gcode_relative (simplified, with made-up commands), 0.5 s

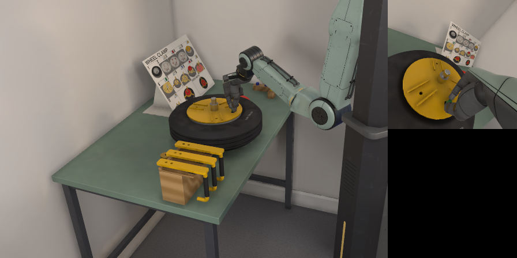R 567 154 898, 0 0 -100, 100 5 0, 2, tips 22 41 149, 21 72 150, 8 54 83, -13 50 75. Base. Camera -878 754 1647, 84 -25 -47, -33 -94 -8

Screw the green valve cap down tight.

G91 G1 X0.0 Y0.0 Z0.0 A0.0 B0.0 C0.0 S0.6
M100 (thumb) -16.1 6.4 -0.2
M100 (index) 15.0 -5.9 -0.1
